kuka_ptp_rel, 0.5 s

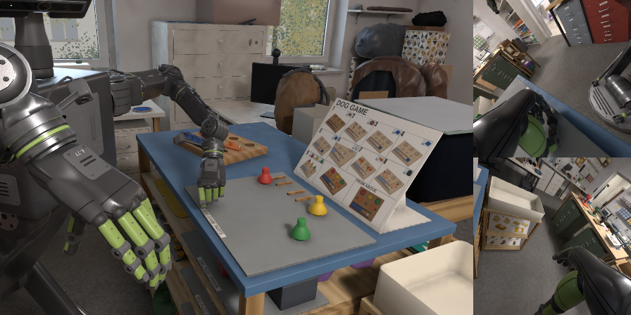R joints 56 72 -17 131 -101 103 -135, 376 -317 258, 0 0 -100, 100 0 0, 96, tips 15 -12 123, 21 106 124, 4 106 125, -13 107 122, -28 104 102. L joints 92 90 -117 128 105 -44 -54, 286 268 7, 0 0 -100, -23 97 0, 4, tips 17 -33 106, 18 -60 108, 6 -43 66, -10 -40 59, -21 -40 54. Torso joints 416. Base. Camera 594 -638 526, -22 91 -36, 97 25 4

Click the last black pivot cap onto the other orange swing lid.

R: PTP_REL {A1 0.27, A2 -0.17, A3 -0.09, A4 -0.08, A5 0.01, A6 0.23, A7 0.01}
L: PTP_REL {A1 10.07, A2 11.90, A3 4.22, A4 -0.65, A5 5.19, A6 -13.65, A7 1.02}
L: GRIP(0.0)
L: SET_thumb({thumb_x -1.0, thumb_y 6.1, thumb_z 3.2})
L: SET_index({index_x -0.9, index_y -5.0, index_z 3.2})
L: SET_middle({middle_x 0.0, middle_y -1.1, middle_z -2.8})
L: SET_ring({ring_x -0.9, ring_y -1.6, ring_z -2.1})
L: SET_little({little_x -0.5, little_y -1.6, little_z -2.7})
